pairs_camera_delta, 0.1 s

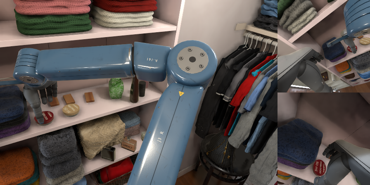R -389 67 769, -8 83 56, -39 -54 75, 96, tips 21 8 177, 30 125 178, 6 125 178, -18 126 173, -39 129 154. L -458 85 495, -7 84 53, 66 44 -61, 136, tips 21 16 175, 30 -148 177, 6 -149 178, -18 -150 173, -40 -147 146. Camera 2057, 7 -84 -53

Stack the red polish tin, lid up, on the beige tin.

R: position x=+0 y=+6 z=+7 rotation rx=-0.1 ry=+0.0 rz=+0.0 grip=-8 thumb thumb_x=+0 thumb_y=+5 thumb_z=+0 index index_x=+0 index_y=-5 index_z=+0 middle middle_x=+0 middle_y=-5 middle_z=+0 ring ring_x=+0 ring_y=-5 ring_z=+0 little little_x=+0 little_y=-6 little_z=+1 | L: position x=+0 y=+0 z=+1 rotation rx=+0.0 ry=+0.1 rz=+0.1
